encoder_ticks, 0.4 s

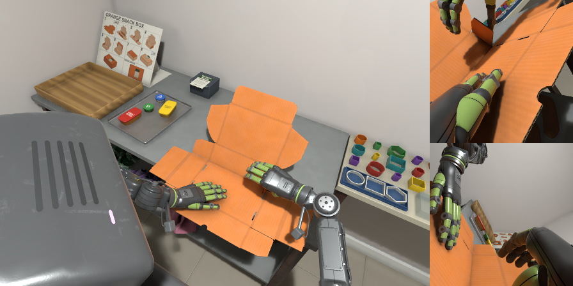R joints 38 35 -31 87 115 -61 -92, 523 -93 921, 39 61 -69, -21 79 58, 78, tips 15 -6 123, 21 87 125, 4 87 126, -13 87 122, -27 90 109. L joints 59 45 -96 128 7 -56 72, 389 45 803, 20 -15 -97, -80 54 -25, 30, tips 56 -104 74, 26 -143 97, 4 -154 102, -18 -145 97, -40 -123 86. Torso joints 381. Base. Camera 24 -178 1564, 63 32 -70, 50 -86 6
2478,2452,1696,3034,3353,1350,996,78,15,-6,123,21,87,125,4,87,126,-13,87,122,-27,90,109,2722,2565,952,3508,2126,1414,2865,30,56,-104,74,26,-143,97,4,-154,102,-18,-145,97,-40,-123,86,381,0,0,2048

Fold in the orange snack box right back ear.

2480,2462,1697,3031,3369,1345,989,61,15,8,126,21,82,125,4,85,124,-13,86,122,-27,89,110,2741,2550,942,3484,2201,1405,2848,15,56,-104,74,27,-143,98,1,-130,121,-17,-141,101,-40,-123,85,380,0,0,2048
